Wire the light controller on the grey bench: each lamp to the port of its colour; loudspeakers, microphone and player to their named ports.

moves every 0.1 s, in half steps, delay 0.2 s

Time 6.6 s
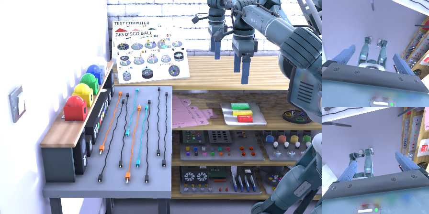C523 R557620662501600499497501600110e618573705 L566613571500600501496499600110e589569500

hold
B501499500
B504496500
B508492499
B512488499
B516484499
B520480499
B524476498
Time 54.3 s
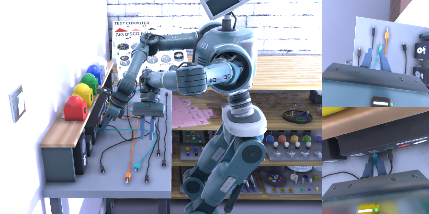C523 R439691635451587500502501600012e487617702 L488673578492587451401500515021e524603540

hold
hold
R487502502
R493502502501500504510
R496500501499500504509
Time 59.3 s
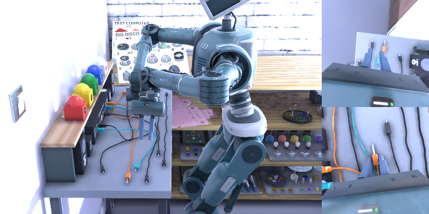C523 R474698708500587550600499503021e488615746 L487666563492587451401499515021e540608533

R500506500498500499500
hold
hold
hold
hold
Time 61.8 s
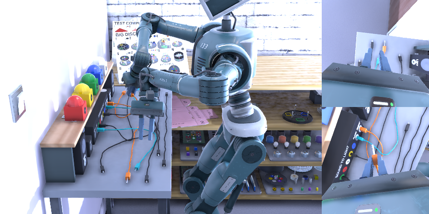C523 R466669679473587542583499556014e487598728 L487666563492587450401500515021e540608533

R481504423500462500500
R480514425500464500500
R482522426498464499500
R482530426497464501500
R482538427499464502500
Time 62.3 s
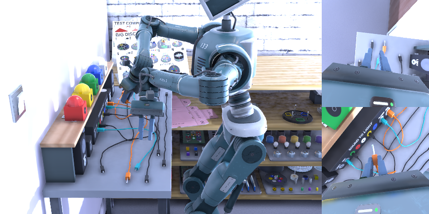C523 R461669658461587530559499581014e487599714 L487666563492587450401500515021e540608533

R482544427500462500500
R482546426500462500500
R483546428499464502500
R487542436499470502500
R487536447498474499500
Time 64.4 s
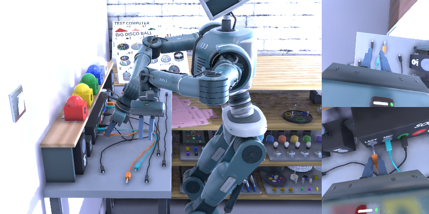C523 R445691624450586501503500600014e490618692 L487666563492587451401500515021e540608533

R478500501
R476500502
R474500501
R471500502
R470500502
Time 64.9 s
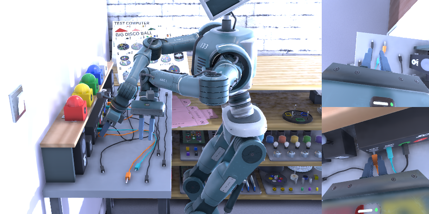C523 R440691625450587501503500600014e491619691 L487666563492587451401499515021e540608533

R476500502
hold
hold
hold
R489500502
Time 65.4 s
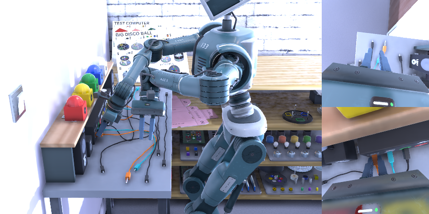C523 R437691625451587501503500600014e491620690 L488665563492587450401499515021e540608533

R496500501499500502510
R496500501499500502509
hold
hold
R502496501
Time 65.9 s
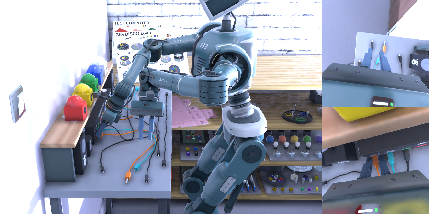C523 R436691625450587501503500600023e491620690 L487666563492587451401500515021e540608533

R511482500
R520466503 L501502504
R528454517500508500500 L506508519
R532448535500516500500 L511514536500500500503
R532450554500524500500 L517524559e449476522
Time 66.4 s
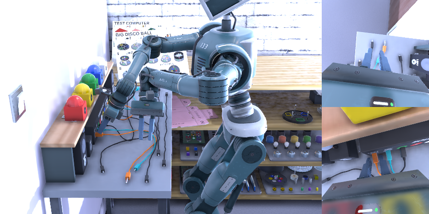C523 R439686625450587501503501600023e490617692 L487666563492587451401500515021e539608533

R532454571500530500497 L522532580501498498500
R532454582500536500500 L525534590
R535454587501538498500 L526536592
R538458588501540498500 L525536584
R538466590501540498500 L522532569e429500561
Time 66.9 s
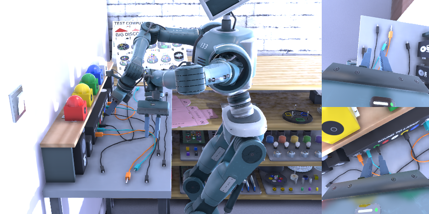C523 R448673643452586514529501596020e487604704 L493674583493587450401501514024e523603541

R534476582501536498500 L514532550e448518543
R532484575500532500500 L507534532e472570513
R533488574500530500500e502488524 L505538521e491604497
R538492584501534498500e504492523 L504542508500498500500e499582496
R540494595501538498500e509490569 L500534500e503542499
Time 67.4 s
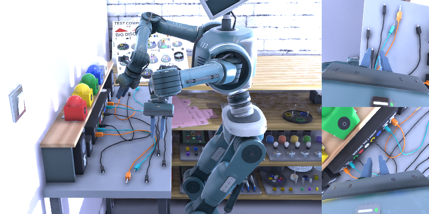C523 R458665665459587529559501581020e487596719 L497683598494587451401501514024e506609553

R542500600498538499500 L500518500
R543506598498538499500
R542510596501538498500
R541518593501538498500
R541524591501538498500
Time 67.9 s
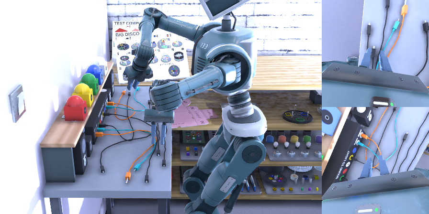C523 R469665691472587541583500556020e490594737 L498689598494587451401501513024e506621553

R542530590501540498500
R541536587502540501500
R540538584502536501500e529516561
R536538577501532498500e530518558
R530538564500530500500e527522550
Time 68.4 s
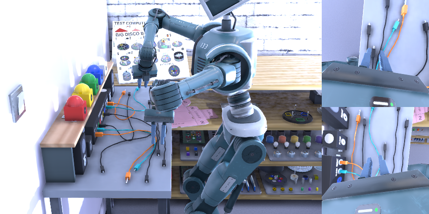C523 R479671713488587548597499526020e496598756 L498689598494587451401501513024e506621553

R523544549500526500500e518524534
R514548533500520500500
R507548515500512500500
R503540503500508500500
hold
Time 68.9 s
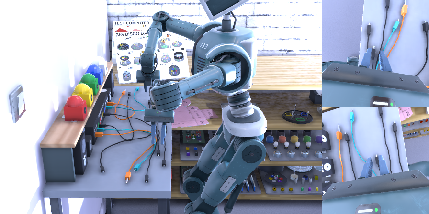C523 R486684729501587550600499499020e501604768 L498689598494587451401501513024e506621553

R499504497
hold
R500500500
R500504500500498500500 L500506500
R499512497500494500500 L500520500
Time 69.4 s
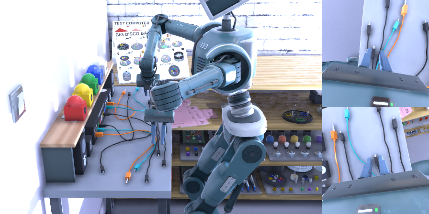C523 R486688729503587550600499497020e500607767 L498689598494587451401501513024e506621553

R498522495498490499500 L503530499502500501500e504524501
R498530493498488499500 L503534499e506528496
R499532496500488500500 L503530499e504526499
R499528497 L504522499e504522501
R498522499 L504516499e504516499
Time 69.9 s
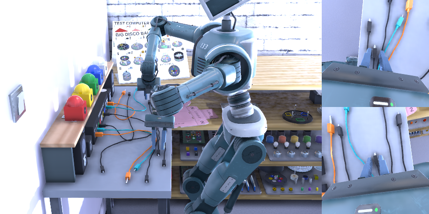C523 R486693728499587549600499504020e499609766 L498695598494587451401500513024e506625553

R500518500 L503516499
R500512500 L500512500
R500506500 L500512500
R498502499
R498502499500500500480 L500512500501500498476
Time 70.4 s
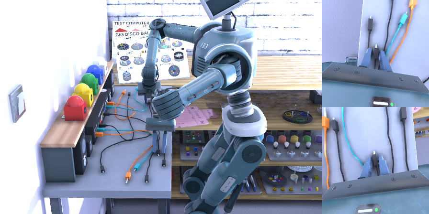C523 R486698728498587549600499506020e498612765 L499698598493587451401500513024e507629553

hold
hold
hold
R498502499
hold
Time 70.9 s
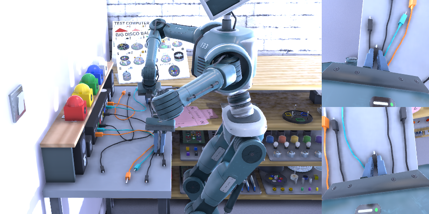C523 R486698728498587549600499506012e498612764 L499698598493586450401500513012e506629553

hold
L502492501503504499500
L501468504503508499500
L497440509500512500500
L495422515500518500500
L485428529500524500500e477440517
L472442541498528499500e463424538
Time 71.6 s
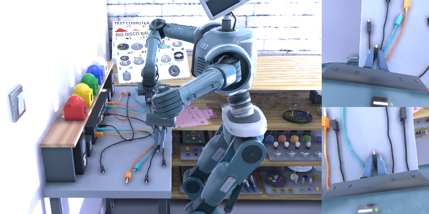C523 R486698728498587550600499506012e498612764 L498691599491587452402500519012e506626553

L459454555497532501500e458420553
L452460563500534500500e464428557
L451464565500536500500e471452556
L450468567500538500500e477470547
L450474567500538500500e479478546
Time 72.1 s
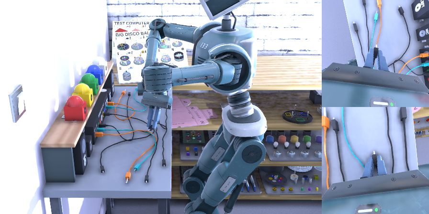C523 R486698728498587549600499506012e498612764 L490676611478587456411500545012e498608563

L450480567500538500500
L450490567502538501500
L451500565501538503500
L451510565499538502500
L453516566500538500500
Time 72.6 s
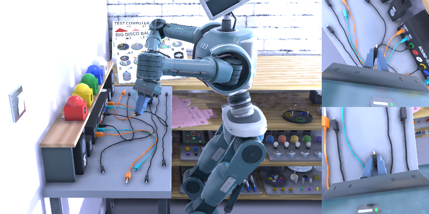C523 R486698728498587549600499506012e498612764 L476669629464587466432500573012e492602575

L453526566500538500500
L453534564500538500500
L453542564500538500500
L453544564502538501500
L457544561502536501500
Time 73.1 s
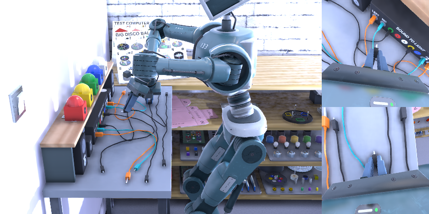C523 R486698728498587549600499506012e498612764 L463675647454587481462500592012e488606585

L460542558502532501500
L461538548500528500500
L463534538500524500500
L463528521502518501500
L465522509502512501500
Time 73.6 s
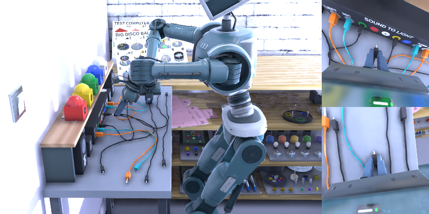C523 R486698728498587549600499506012e498612764 L451686663450586497493500600012e485614594

L478512501
hold
L500500500
hold
L497500501
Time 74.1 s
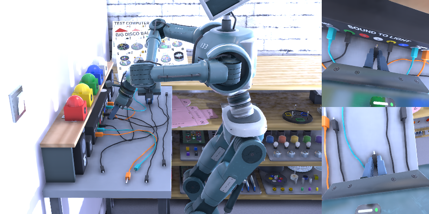C523 R486698728498587549600499506012e498612764 L445691666449586502503499600012e485617595

L491502501
L484502503
L480500501e499494508
L481500500
L481500500
L480502501
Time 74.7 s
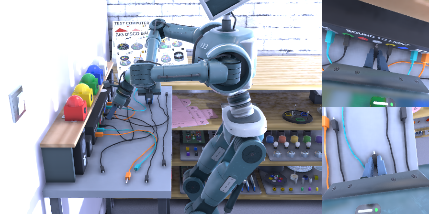C523 R486698728498587549600499506012e498612764 L442691666449586502502499600012e484617596

L476500502
L472498501499502502500
hold
L481498500
hold
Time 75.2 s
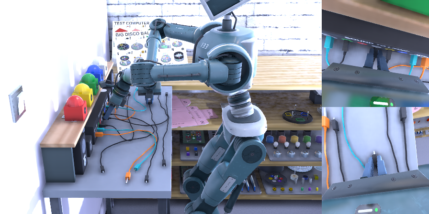C523 R486698728498587549600499506012e498612764 L438691666451587502503500600012e484617597

hold
L489500500
L496500501501500504510
L496500501501500504509
hold
L502500501
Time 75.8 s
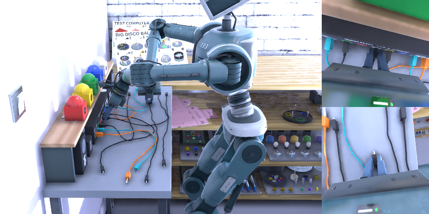C523 R486698728498587549600499506012e498612764 L438691666451587502503500600013e484617597

L503496499
L511482500
R497498501 L520466497500498500500
R498480499500496500500 L531460484500492500500
R498458493500490500500 L538462467500484500500e506470472
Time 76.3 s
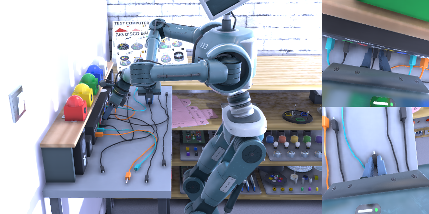C523 R486698728498587549600499506012e498612764 L439689666450586502503500600021e484616596

R498434487500486500500 L542470449500474500500e508474467
R495420483500482500500 L542480437500468500500e510480461
R487426470500476500500 L545484427500464500500e512486455
R476440453500472500500 L549482422500462500500e514486456
R467454439502468501500 L552486421501462498500e516486455
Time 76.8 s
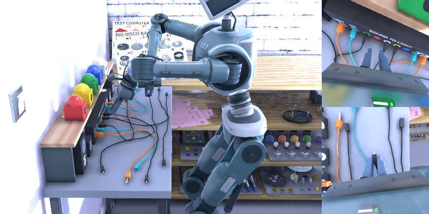C523 R485685725493587548599499516012e500605766 L449681656450586493485499599021e486610588

R462460433502464501500 L550490420499462497500
R460462428500462500500 L550492420498460499500
R461466426498462499500 L552494421500460500500
R462474429500462500500 L552498421500462500500
R462482429499460502500 L554500422501462498500e527500450
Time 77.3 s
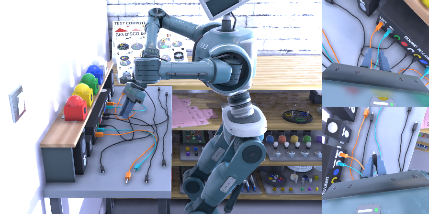C523 R477672709478587544589499546012e495597755 L463677635456586476451499587021e491607576

R462492429499460502500 L554502422499460497500e528498453
R462502429500462500500 L554502422498460499500
R463514431500462500500e485504452 L554502422500462500500
R465524432499462502500 L554504422500462500500
R465532432499462502500 L553506424498462499500
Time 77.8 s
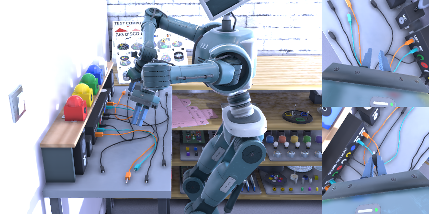C523 R466668690464587533566499575012e491595742 L478676613468587462423500564021e499608562

R465540432500462500500 L553508424499462497500
R465546432500462500500 L553510424501462498500
R467550433500462500500 L554510426500462500500e567512443
R469548438497464501500 L547510434500466500500e562506459
R473544446497468501500 L539510446500472500500e557508465
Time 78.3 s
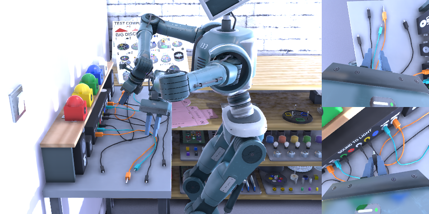C523 R458676673455587519539500592012e487601730 L491678594482587454407500536021e513611546

R473538456500472500500 L529520460500476500500
R470532466500478500500 L521534471498480499500
R467528480500484500500 L512540485498484499500
R466522494500488500500 L504540495500490500500
R479512499 L500524500500496500500
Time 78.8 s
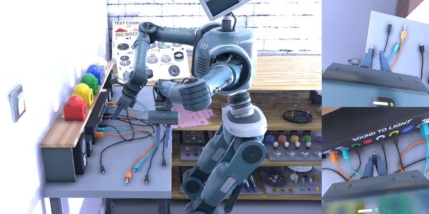C523 R449689657451587504508500600012e485609722 L503683579496587450400500507021e527615537

hold
R500500500
L500500500
L500502500
R492498499 L499512502500494500500
R484496498 L501520503500490500500
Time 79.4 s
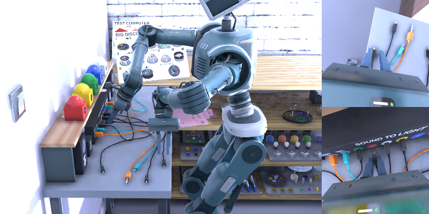C523 R444692656450587501503501600012e485611722 L503689578499587450400500503021e526617538

R482498498 L501528503502488501500
R483500500499500502500 L501534503502488501500
R483500500 L501530503
R480500501 L499522502
R474498501 L500518500
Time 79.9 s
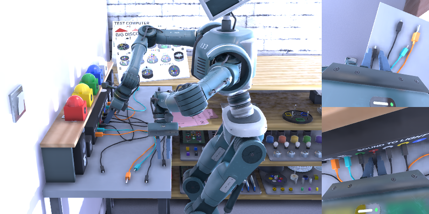C523 R441692656450587501503501600012e485612721 L503695579503587451400500494021e523619539

R470500502 L498516499
R471500502
hold
L497506501501500498479
hold
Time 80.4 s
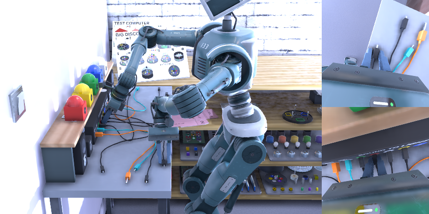C523 R438692656452587501503501600012e485613721 L504698579503587450400500494021e522621540

hold
L496504499
hold
hold
R487500502
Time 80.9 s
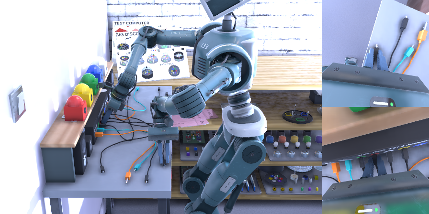C523 R438692656451587501503501600012e485613721 L504698579504587450400501493012e522621540

R493500502501500504510
R496500501499500502509
R496500501499500502500
hold
hold
hold
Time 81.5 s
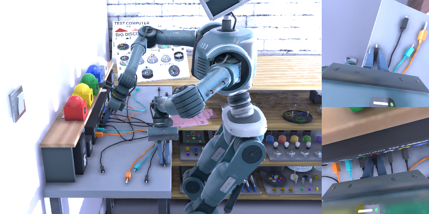C523 R438692656451587500502501600012e484612721 L504698579504587450400501493012e522621540

hold
hold
R502498501
R511482500
R521464501500502500500
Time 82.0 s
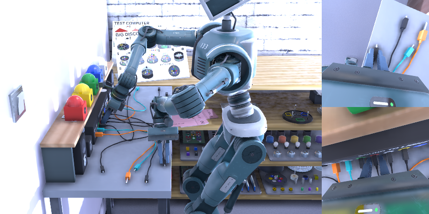C523 R438691656450587500502501600021e485612721 L504698579504587450400501493012e522621540

R531454515500508500500
R538450535500516500500
R542448554500526500500
R546450568500534500500
R549452577501538498500
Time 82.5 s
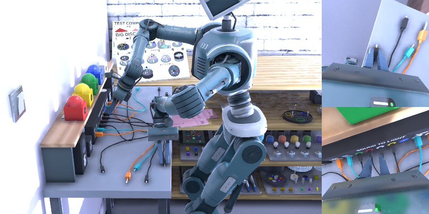C523 R446680661450587504511501599021e486605726 L504698579504587450400501493012e522621540

R551454582501538498500
R552460585501538498500
R554468585501540498500e524468551
R556474586500540500500
R557480589502540501500
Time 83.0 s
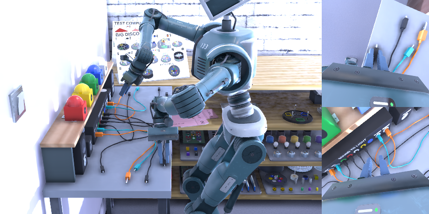C523 R459668683455587521544501590021e490595740 L504698579504587450400501493012e522621540

R558488591501540498500
R560496592501540498500
R560500592501540498500
R560506592501540498500
R561510590501540498500e543506562
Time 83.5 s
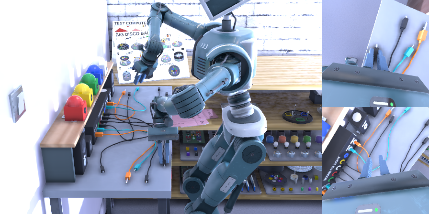C523 R474664705464587534571501571021e498591756 L504698579504587450400501493012e522621540

R561516590503540499500e546510561
R560522588503540499500e550518563
R558528587501540498500
R557534584501538498500
R556538580500538500500
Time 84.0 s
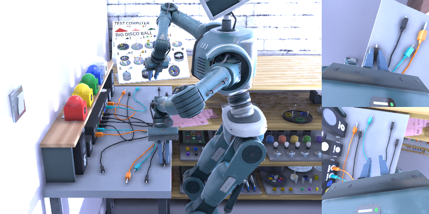C523 R492668732482587546593500537021e510594774 L504698579504587450400501493012e522621540

R552538574500536500500
R546538566501532498500
R537542550503526499500
R526548535503522499500
R512550519500516500500
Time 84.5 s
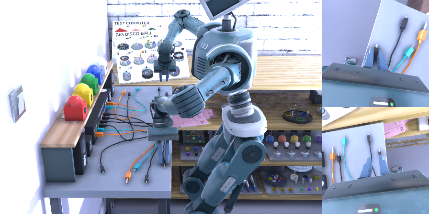C523 R505677750497587549600499507021e529606791 L504698579504587450400501493012e522621540

R504544506500508500500e494522500
R500526500500504500500
hold
hold
hold
